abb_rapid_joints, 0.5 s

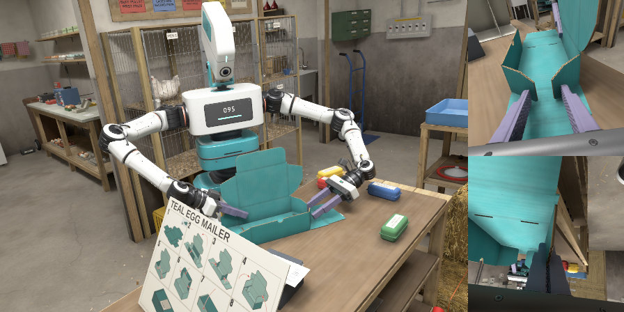R joints 95 47 -129 98 -9 34 75, 440 -63 56, -2 84 -54, -100 -2 0, 2. L joints 62 54 -86 71 -28 62 -104, 501 174 38, 3 -91 -42, -100 -3 0, 53. Torso joints 396. Base. Camera 1477 -339 671, -91 23 -34, 28 95 -10
T_ROB_R: MoveAbsJ [95.4,46.7,-128.9,98.2,-9.4,33.6,74.9], vmax, fine, tool0;
T_ROB_R: g_MoveTo 2.5;
T_ROB_L: MoveAbsJ [61.7,53.5,-85.7,71.1,-27.5,62.5,-104.0], vmax, fine, tool0;
T_ROB_L: g_MoveTo 52.7;
Set_torso [396.4];
Set_base [0.0,0.0,0.0];

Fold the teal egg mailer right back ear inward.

T_ROB_R: MoveAbsJ [94.9,46.7,-128.8,97.8,-9.4,33.6,74.6], vmax, fine, tool0;
T_ROB_R: g_MoveTo 0.0;
T_ROB_L: MoveAbsJ [63.3,50.1,-88.3,74.7,-27.7,55.8,-101.4], vmax, fine, tool0;
T_ROB_L: g_MoveTo 91.9;
